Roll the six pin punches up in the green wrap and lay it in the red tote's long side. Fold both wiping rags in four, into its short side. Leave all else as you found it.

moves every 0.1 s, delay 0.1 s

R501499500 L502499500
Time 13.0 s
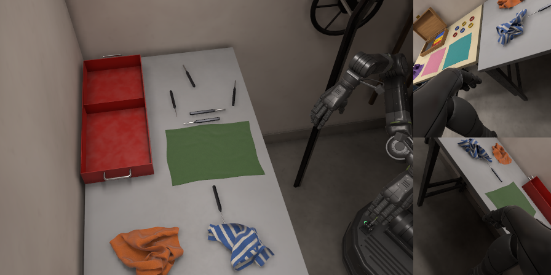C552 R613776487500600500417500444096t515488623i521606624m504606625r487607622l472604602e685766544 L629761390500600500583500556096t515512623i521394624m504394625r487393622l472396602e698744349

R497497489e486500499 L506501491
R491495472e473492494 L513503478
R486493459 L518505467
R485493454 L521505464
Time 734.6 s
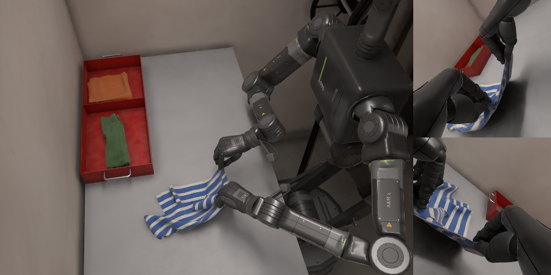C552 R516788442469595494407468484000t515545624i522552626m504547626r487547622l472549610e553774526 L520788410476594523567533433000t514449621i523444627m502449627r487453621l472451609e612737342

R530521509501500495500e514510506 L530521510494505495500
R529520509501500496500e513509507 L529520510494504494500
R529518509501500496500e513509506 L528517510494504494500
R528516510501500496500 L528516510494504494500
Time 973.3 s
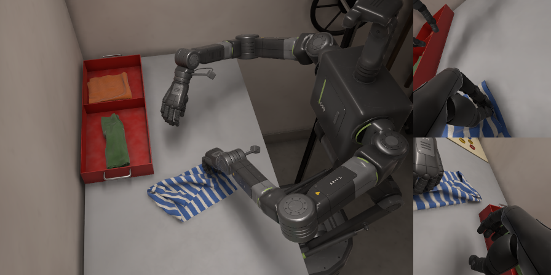C552 R475780491495599487462486408040t515519624i521574626m504575626r487575622l472576609e542757566 L510804451500600500549500413000t516463626i522451625m508450626r488453622l472451609e557729365

L502488500496500498500
L503489498496500498500
L505491496496500498500
L507493494497500498500
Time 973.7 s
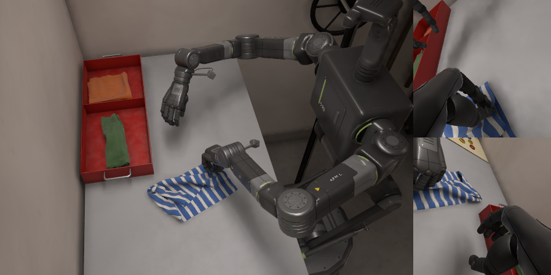C552 R474780492495599487462486408040t515519624i521574626m504575626r487575622l472576609e542757566 L511800450503600494549493413000t516463626i522451625m508450626r488453622l472451609e556725366

L508496493497500498500
L509497493
L509497494498500499500
L509496493498500499500
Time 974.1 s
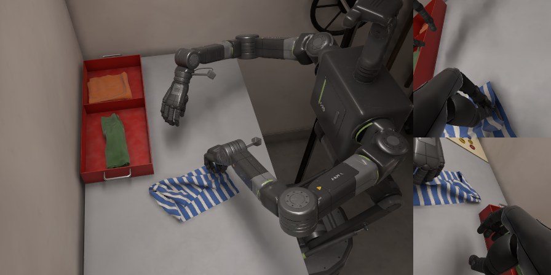C552 R475780491495599487462486408040t515519624i521574626m504575626r487575622l472576609e542757566 L514798448505599491549489413000t516463626i522451625m508450626r488453622l472451609e557724364

L508497493497500499500
L506498495498500499500e501494499
hold
hold
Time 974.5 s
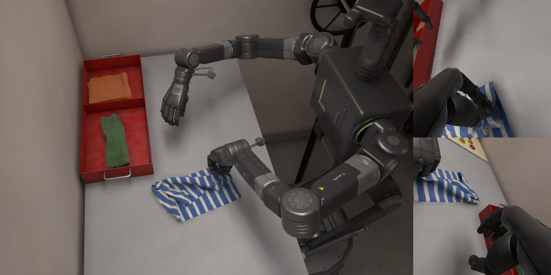C552 R475780491495599487462486408040t515519624i521574626m504575626r487575622l472576609e543756566 L517798445507599488549486414000t516463626i522451625m508450626r488453622l472451609e557722364

hold
hold
L499498503501500501500
L498498506503500501500
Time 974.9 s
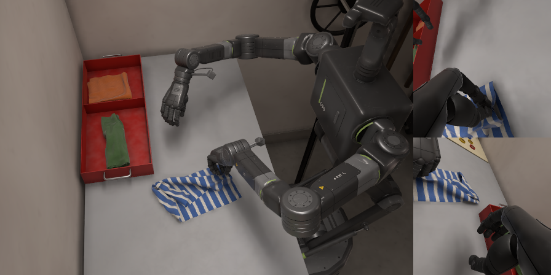C552 R475780491495599487462486408040t515519624i521574626m504575626r487575622l472576609e543756566 L516798446506599488549486414000t516463626i522451625m508450626r488453622l472451609e557722364

L497499507504500502500
L497501506503500502500
L498503506503500502500
L499505505503500502500
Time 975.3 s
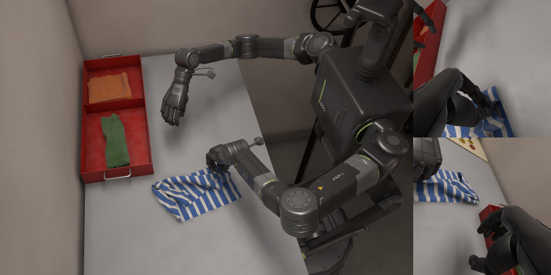C552 R475780491495599487462486408040t515519624i521574626m504575626r487575622l472576609e543756566 L515798449504600492549491413000t516463626i522451625m508450626r488453622l472451609e557724365

L499506504504500502500
L498506504504500502500
L498507504503500502500
L498507504503500503500
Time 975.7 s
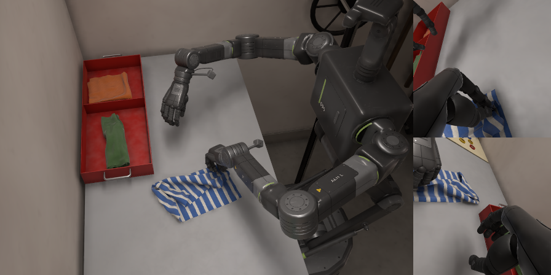C552 R475780491495599487462486408040t515519624i521574626m504575626r487575622l472576609e543756566 L513801451502600497549497413000t516463626i522451625m508450626r488453622l472451609e557727365

L499507503503500503500
L499506503504500502500
L500504501
hold
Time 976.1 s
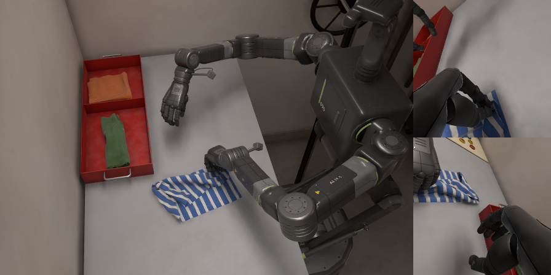C552 R475780491495599487462486408040t515519624i521574626m504575626r487575622l472576609e543756566 L513804453499600502549502413000t516463626i522450625m508450626r488453622l472451609e557730364

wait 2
L501499500t505459478i497521489m497510494r500498500l500498500
L501499501t502480490i499503498m497499497r499489501l498491501
L500498501t500505498i499487501m497485501r499480500l499481501
L500498501t499515499i499482500m498484500r500479500l500480500
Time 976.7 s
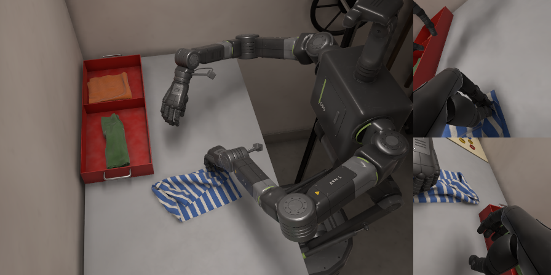C552 R475780491495599487462486408040t515519624i521574626m504575626r487575622l472576609e543756566 L513804453499600502549502413000t516461624i521448626m506447625r487447622l471446610e557730365

L500498501t499520501i499480500m498483500
Lt499514501i500488499l501493499
L500498501t500504500i500496499m500496500l501497500
Ll501498500
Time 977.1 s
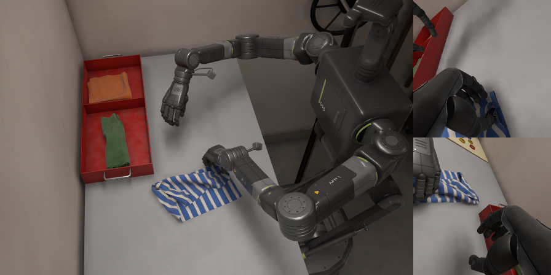C552 R474780491495599487462486408040t515519624i521574626m504575626r487575622l472576609e543756566 L512804454499600502549502413034t515478624i521428626m503429625r487429622l472428609e557730365

L500498501i500501500
hold
L500498501
hold
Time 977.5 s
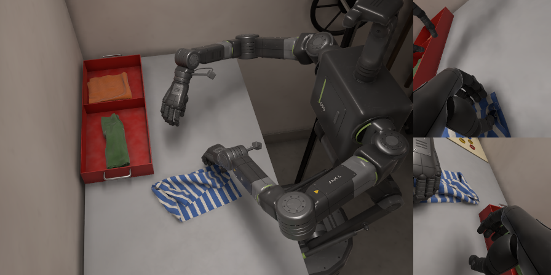C552 R475780491495599487462486408040t515519624i521574626m504575626r487575622l472576609e543756566 L512803454499600502549502413033t515477624i521429625m504429625r487429622l473427609e556730366

hold
L501499500
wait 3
L501495499
L501490499
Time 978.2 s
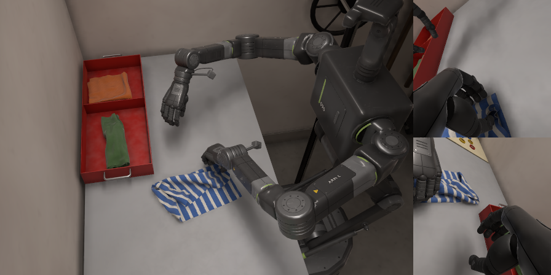C552 R475780491495599487462486408040t515519624i521574626m504575626r487575622l472576609e543756566 L512803455499600502549502413033t515477624i521429625m504429625r487429622l473427609e556730366

L501487499e500490499
L502487499
L503489497500496501500
L504490494500491501500
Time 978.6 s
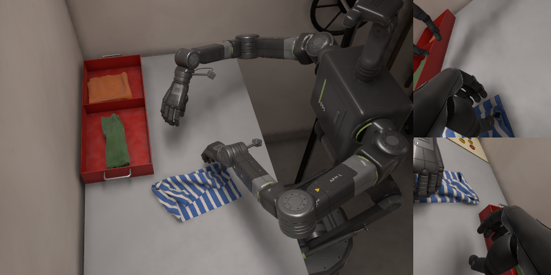C552 R475780491495599487462486408040t515519624i521574626m504575626r487575622l472576609e543756566 L512799454499600502549502413033t515477624i521429625m504430625r487429622l473427609e556727365

L504492491501487500500
L505493490501484500500
L506494489501482501500
L506493489501482501500
